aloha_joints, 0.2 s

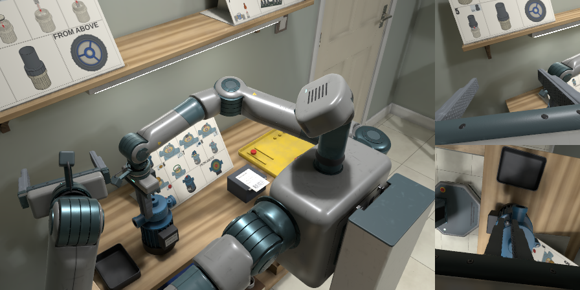R joints 101 -16 -99 75 -77 81 -1, 507 249 1009, 1 0 -100, 100 0 1, 15. L joints 14 75 61 129 -82 89 20, 411 480 1396, 92 -26 -28, -28 -96 -3, 128. Torso joints 725. Base. Camera -288 668 1939, 58 -54 -61, -68 -73 -1
[0.245, 1.303, 1.064, 2.260, -1.428, 1.555, 0.347, 1.00, 1.763, -0.287, -1.725, 1.302, -1.344, 1.421, -0.016, 0.12, 0.725, 0.000, 0.000, 0.000]

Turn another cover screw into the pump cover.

[0.245, 1.303, 1.063, 2.260, -1.429, 1.554, 0.347, 1.00, 1.763, -0.287, -1.725, 1.302, -1.343, 1.422, -0.012, 0.12, 0.725, 0.000, 0.000, 0.000]
